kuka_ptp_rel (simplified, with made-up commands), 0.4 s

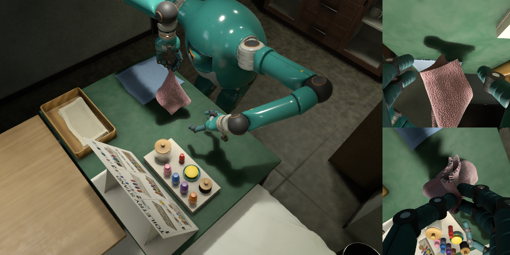R joints 147 37 -74 90 -59 98 121, 398 63 275, 0 0 -100, -85 52 0, 0, tips 0 5 141, 12 21 146, -12 21 146. L joints 122 113 -103 118 -32 60 6, 400 262 121, -2 -74 -68, 100 -3 1, 80, tips 0 49 145, 12 -48 147, -12 -48 147. Torso joints 356. Base. Camera 942 719 1057, -43 -40 -81, -73 68 5

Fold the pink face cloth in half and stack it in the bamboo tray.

R: PTP_REL {A1 1.34, A2 0.68, A3 -2.07, A4 0.11, A5 1.17, A6 -1.25, A7 12.23}
L: GRIP(79.8)
